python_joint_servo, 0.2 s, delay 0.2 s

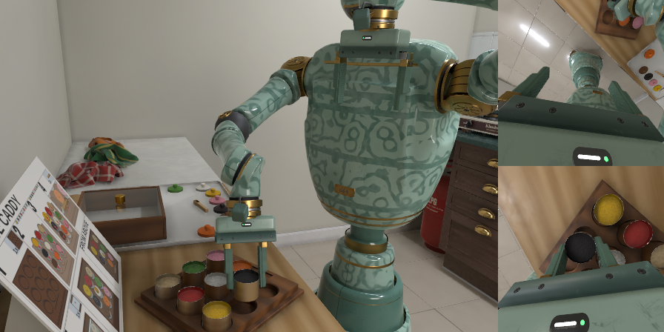R joints 71 3 -77 62 -142 81 -20, 565 54 890, 20 27 -94, 81 -58 1, 49. L joints 128 41 -88 116 -100 122 -144, 357 152 1222, -1 -1 -100, 0 -100 1, 110. Torso joints 357. Base. Camera 1019 510 1296, -68 -68 -27, -71 70 2
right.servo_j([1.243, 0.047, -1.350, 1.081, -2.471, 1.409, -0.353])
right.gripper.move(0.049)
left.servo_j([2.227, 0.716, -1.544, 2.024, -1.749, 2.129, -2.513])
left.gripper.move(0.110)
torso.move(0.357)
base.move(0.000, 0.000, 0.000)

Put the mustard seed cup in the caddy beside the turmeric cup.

right.servo_j([1.217, 0.004, -1.344, 0.969, -2.456, 1.348, -0.396])
right.gripper.move(0.039)
